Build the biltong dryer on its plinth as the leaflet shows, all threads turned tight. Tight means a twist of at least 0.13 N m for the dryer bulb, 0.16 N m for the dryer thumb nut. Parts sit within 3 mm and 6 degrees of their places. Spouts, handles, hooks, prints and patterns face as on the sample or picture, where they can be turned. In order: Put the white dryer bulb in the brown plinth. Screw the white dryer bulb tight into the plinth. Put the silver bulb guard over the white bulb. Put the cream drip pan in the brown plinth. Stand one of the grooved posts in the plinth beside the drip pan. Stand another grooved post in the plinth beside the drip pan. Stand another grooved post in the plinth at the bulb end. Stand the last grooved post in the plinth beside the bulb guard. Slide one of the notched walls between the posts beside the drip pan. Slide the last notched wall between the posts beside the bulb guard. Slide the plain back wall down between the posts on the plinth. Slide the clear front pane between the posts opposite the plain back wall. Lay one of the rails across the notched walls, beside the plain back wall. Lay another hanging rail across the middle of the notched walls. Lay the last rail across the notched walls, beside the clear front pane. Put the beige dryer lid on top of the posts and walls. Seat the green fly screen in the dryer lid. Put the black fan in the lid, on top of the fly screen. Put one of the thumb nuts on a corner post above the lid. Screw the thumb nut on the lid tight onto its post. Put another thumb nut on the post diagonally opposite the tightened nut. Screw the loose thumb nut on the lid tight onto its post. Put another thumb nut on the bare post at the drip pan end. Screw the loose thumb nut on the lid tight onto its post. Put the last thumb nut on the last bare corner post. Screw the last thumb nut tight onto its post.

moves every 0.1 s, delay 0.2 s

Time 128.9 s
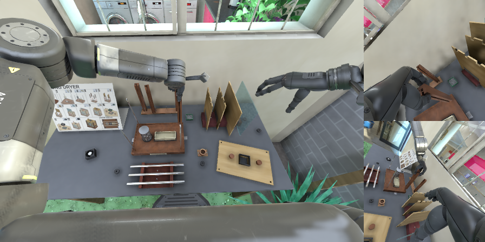C554 R588586334482598511417479551096t515488623i521606624m504606625r487607622l472604602e644552246 L501613365498600499504500400018t515470624i524438625m506437625r489457556l478458551e434535310 E498554

L498508497
L498508498
L499508498
L499506498500500499500
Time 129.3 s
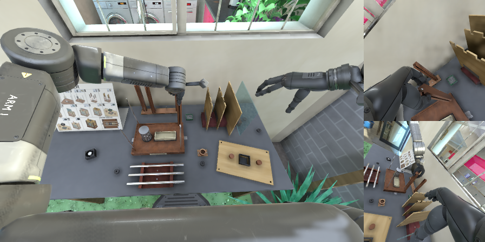C554 R588586334482598511417479551096t515488623i521606624m504606625r487607622l472604602e644552246 L501618365497600499504499400018t515470624i524438625m506437625r489457556l478458551e435539311 E498554

L499503498502500498500t505467486
L499501498503500497500
hold
hold
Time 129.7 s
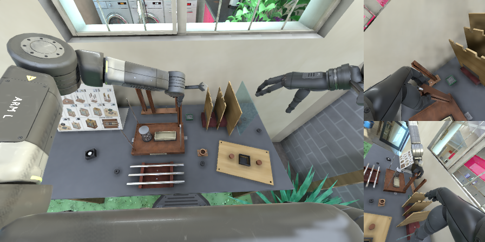C554 R588586334482598511417479551096t515488623i521606624m504606625r487607622l472604602e644552246 L501621365499600501504501400018t515470624i524438625m506437625r489457556l478458551e435541311 E498554

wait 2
L499499500t504474491i497514495m500512495
Lt501491498i499505499m500504499
Lt500501500i500499500m500499500
Li501499500
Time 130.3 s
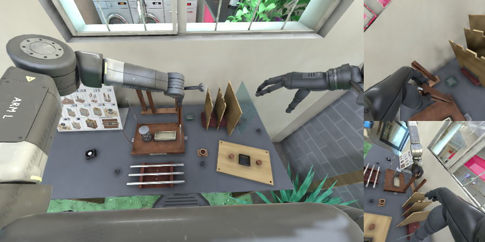C554 R588586334482598511417479551096t515488623i521606624m504606625r487607622l472604602e644552246 L502621365500600502504502400018t515471624i524438625m506438625r489457556l478458551e434542311 E498554

L499499499t500501500i500498500m500498500
Lt500501500i500498500m500498500
Lt500504500i500494500m500494500r500501501l500501501
Lt500509500i500490500m500491500r500500503
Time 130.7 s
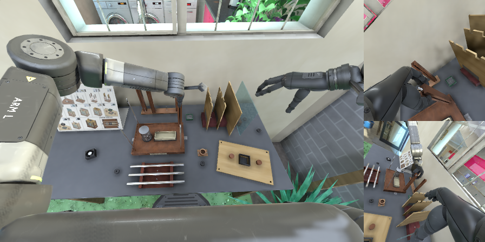C554 R588586334482598511417479551096t515488623i521606624m504606625r487607622l472604602e644552247 L502621365500600502504502400023t515473624i524436626m506435625r489457556l478458551e434542312 E498554

Lt500507500i500492500r500501505l501502505
Lr501503505l501501504
Lr500502506l501501506
Lt501500500r500500503
